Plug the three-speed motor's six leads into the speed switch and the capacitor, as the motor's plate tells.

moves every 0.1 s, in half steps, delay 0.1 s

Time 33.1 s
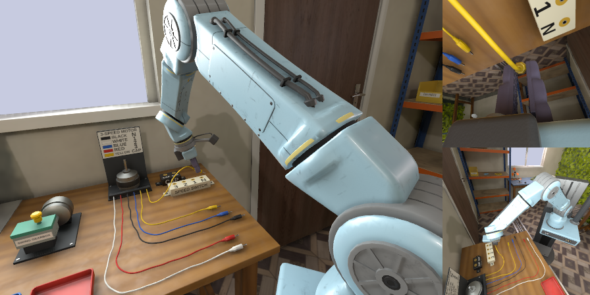C520 R479583425521597512483492598010e499484361

R436488544493512559500
R434496543493512559500
R434504540491512558500
R434512540491514558500
R435522539494514558500
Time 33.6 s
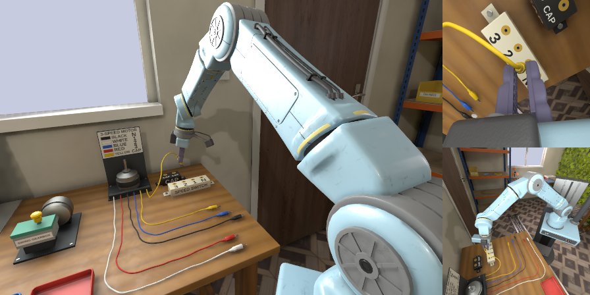C520 R462581436468595505498495600010e515492376

R438526537493512555500
R450532530495510542500
R464536519497506527500
R473534509499502513500
R485530505
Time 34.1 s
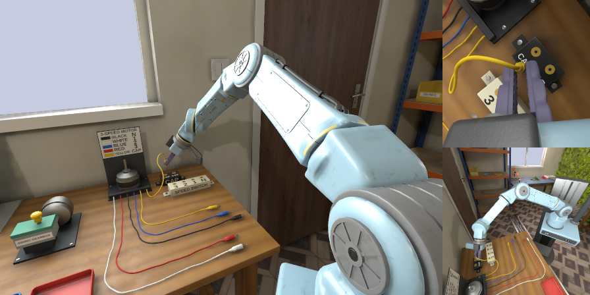C520 R448589444436577505508500600010e524508387

R493518500
hold
hold
hold
R499500502
R498502506
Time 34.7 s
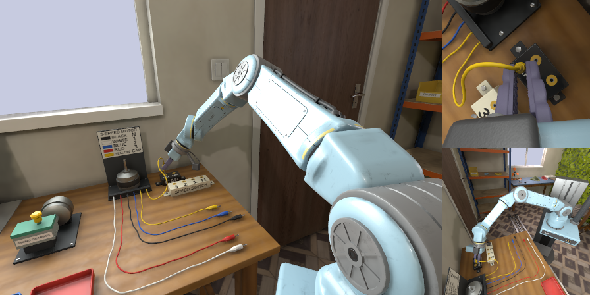C520 R447592444436577505508500600010e523511387

R497502508
R499502509
R499502509
R498504511
R498504511
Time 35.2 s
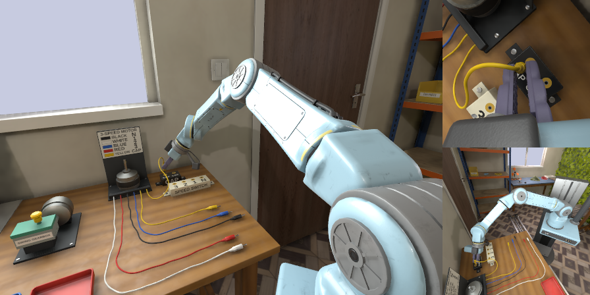C520 R446592447436577505508500600010e521513388

R499502509
R497502508
R498506506
R499510502
R500510500
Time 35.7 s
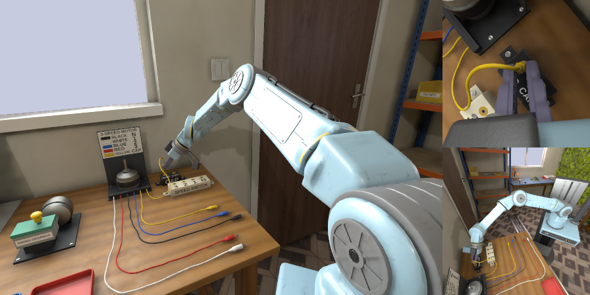C520 R446594448436577505508500600010e520516388

R500510500
R500510500
R500510500
R502512501
R502514501
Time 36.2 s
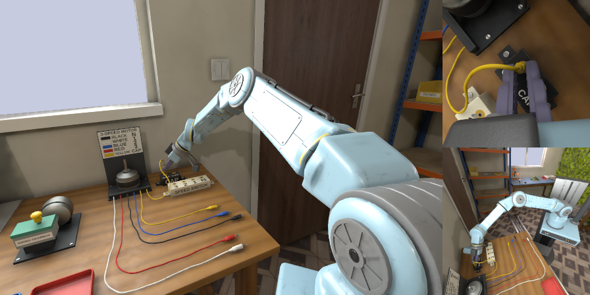C520 R446596448436576505508500600010e521517389

R500518500
R501520498
R501518498
R503522499
R503526499
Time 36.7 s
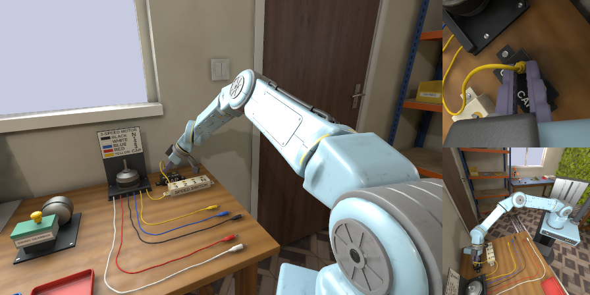C520 R446597448435576505508499600010e521519389

R501528498
R501528498
hold
R501516498
R501512498
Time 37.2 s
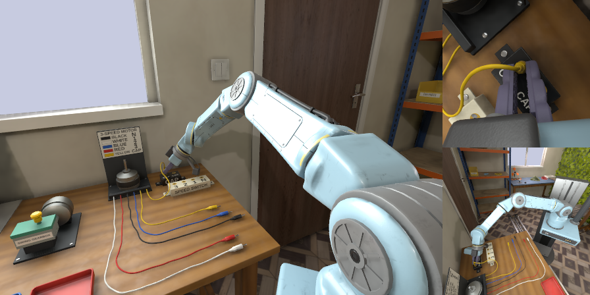C520 R446598449435576505508499600010e521519389

R501506498
R501502498
R501498498
R503496499
hold
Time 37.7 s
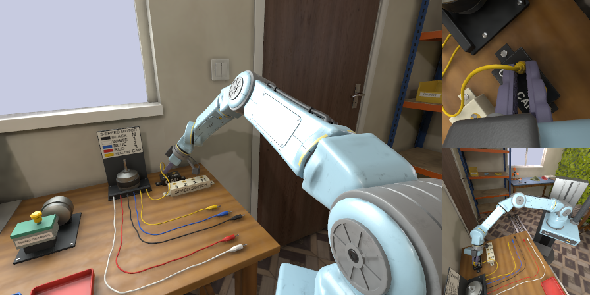C520 R446598449436577505508500600010e520519389

hold
R500500500500500500500
hold
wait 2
R500500500500500500510
hold
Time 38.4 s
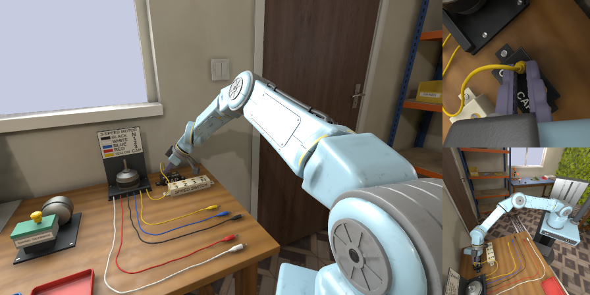C520 R446598448436577505508500600014e520519389

hold
hold
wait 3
R503496499
R514486493
R530474483
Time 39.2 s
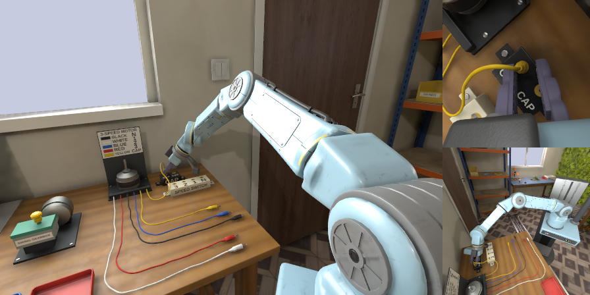C520 R446598448436577505508500600021e522517389

R544466472501498491500
R553462458504494479500
R563462438507490464500
R571464422510486452500
R573470412511484445500
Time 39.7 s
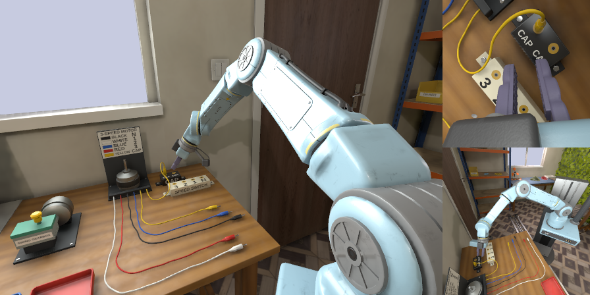C520 R461588436452588505502495600021e523492379

R573476404510484444500
R573484402511484443500
R570488402511484443500
R568494401511484443500
R566498402512484444500e438466415
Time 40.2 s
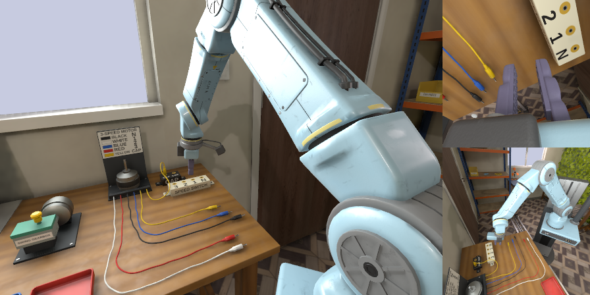C520 R480583410500599511483489598021e505472353

R564502401512484444500e449476427
R566506402511484443500e450488434
R563512402512484444500e433504433
R560518403511484445500e414520426
R552522415511486450500e410536430
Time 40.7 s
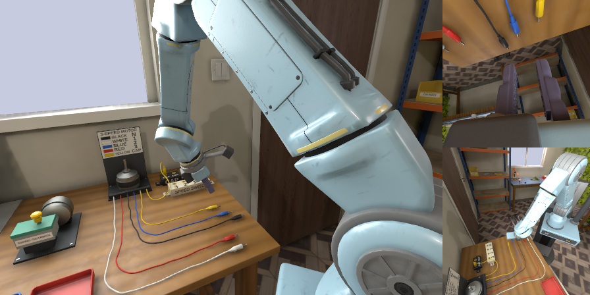C520 R498585383545586525463493593021e488470333

R547524428510488454500
R539528439508490465500
R530532453506492475500
R521536468501496487500
R512534481
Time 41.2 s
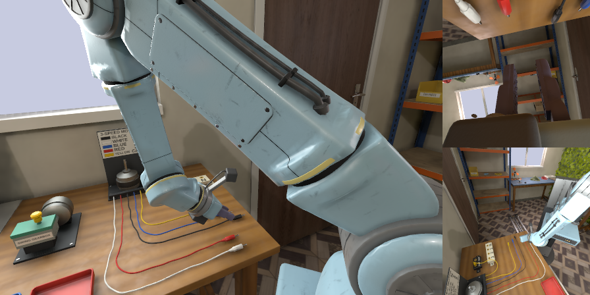C520 R508592366567565535453500589021e470483322

R505522492501500498500
hold
hold
hold
hold
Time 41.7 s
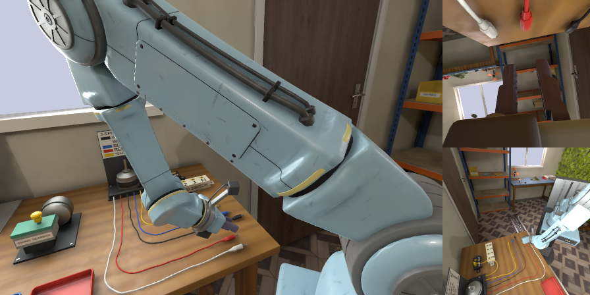C520 R509596364568564536453500589021e468486322

hold
hold
R501500503
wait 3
R491518503500506500500
R484536506500510500500
